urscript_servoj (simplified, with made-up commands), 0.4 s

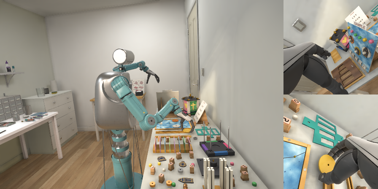R joints 36 15 -40 98 -7 -102 73, 523 -179 19, -1 0 -100, 77 -64 -1, 50, tips 15 12 124, 21 78 125, 4 78 126. L joints 61 113 -33 129 105 -62 17, 360 400 333, 0 0 -100, -99 17 0, 96, tips 15 12 123, 21 -106 124, 4 -106 125. Torso joints 296. Base. Camera 157 -1327 507, 4 98 -17, 99 -6 -8
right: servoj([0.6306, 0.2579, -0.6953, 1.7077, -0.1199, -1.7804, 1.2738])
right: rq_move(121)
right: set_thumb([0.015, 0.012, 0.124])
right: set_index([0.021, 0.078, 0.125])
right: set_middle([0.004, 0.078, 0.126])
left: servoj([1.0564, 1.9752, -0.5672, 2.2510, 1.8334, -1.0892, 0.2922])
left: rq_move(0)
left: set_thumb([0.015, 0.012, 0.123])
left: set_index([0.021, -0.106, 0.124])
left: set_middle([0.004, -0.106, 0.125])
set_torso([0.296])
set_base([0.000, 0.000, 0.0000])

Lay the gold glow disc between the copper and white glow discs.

right: servoj([0.6579, 0.2553, -0.6785, 1.7561, -0.1088, -1.8479, 1.2442])
right: rq_move(161)
right: set_thumb([0.015, 0.019, 0.124])
right: set_index([0.021, 0.074, 0.125])
right: set_middle([0.004, 0.074, 0.125])
